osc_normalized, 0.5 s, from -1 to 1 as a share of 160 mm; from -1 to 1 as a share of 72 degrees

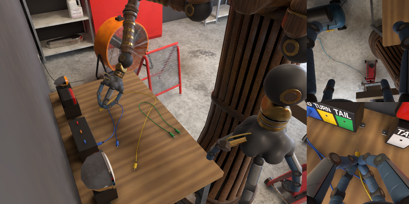R 550 -441 68, 69 19 -69, -29 -80 -52, 5, tips 0 -12 177, 11 0 177, 1 13 177, -13 -2 177. L 468 384 356, 0 0 -100, 46 -89 0, 195, tips 0 110 179, 110 0 179, 0 -110 179, -110 0 179. Camera 890 531 898, -44 -63 -63, -81 58 -1

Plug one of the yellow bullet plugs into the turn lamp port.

[-0.029, -0.753, -0.026, 0.000, 0.001, -0.140, 1.00, 0.000, 0.000, 0.000, 0.000, 0.000, 0.000, 0.000, 0.000, 0.000, 0.000, 0.000, 0.000, 0.000, -0.002, 0.000, 0.000, 0.000, 0.000, -1.00, 0.000, 0.000, 0.000, 0.000, 0.000, 0.000, 0.000, 0.000, 0.000, 0.000, 0.000, 0.000]
